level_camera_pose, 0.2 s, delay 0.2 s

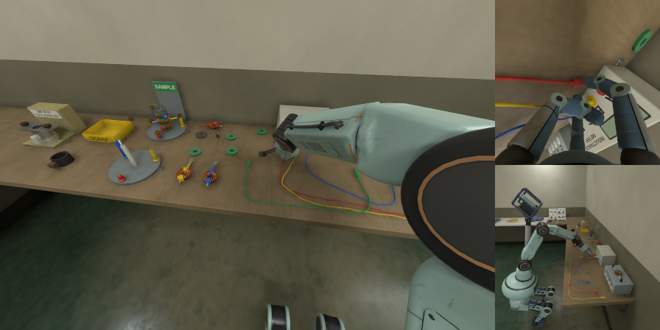R 154 435 519, 16 76 62, 19 -64 74, 31, tips 0 29 103, 18 10 147, -18 10 146. Base. Camera 1279, 0 70 71, 100 0 0
R539609380516576562519436574031t500500500i500500500m500500500 B500500500

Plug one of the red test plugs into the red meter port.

R539613380516577562519436574031t500500499
